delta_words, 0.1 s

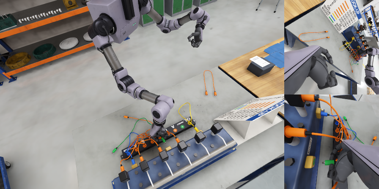R 17 798 270, 50 82 -27, -86 51 -3, 2, tips 14 33 109, 22 56 110, 5 45 62, -12 43 56, -28 40 50. L 274 621 913, -86 18 -47, -45 -70 55, 12, tips 15 -28 109, 23 -65 110, 5 -44 74, -11 -40 66, -27 -38 59. Base. Camera 893, -11 79 60, 99 13 0

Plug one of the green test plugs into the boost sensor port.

R right 2 near 4 cw 1 close 2t503508497i500493496m500500500r500499500l500499501 L right 0 open 1i500501500m500499499r500500500l500500500 B500500500
